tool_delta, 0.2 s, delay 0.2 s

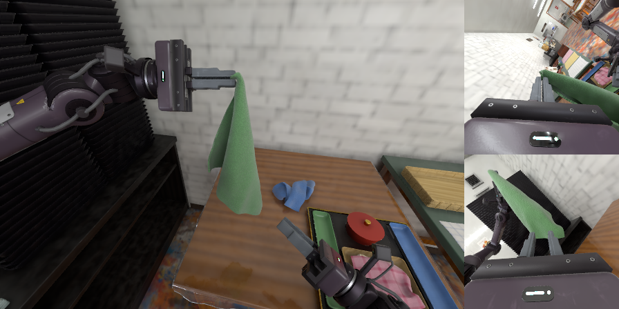R 114 355 227, -68 -26 69, 41 65 64, 26. L -5 82 332, 99 -3 -11, -2 91 -42, 2. Base. Head 12 36. Camera 1286, 0 59 81, 100 0 0

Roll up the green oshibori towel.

R494491495497507533500 L505494517507484500501 B500500500
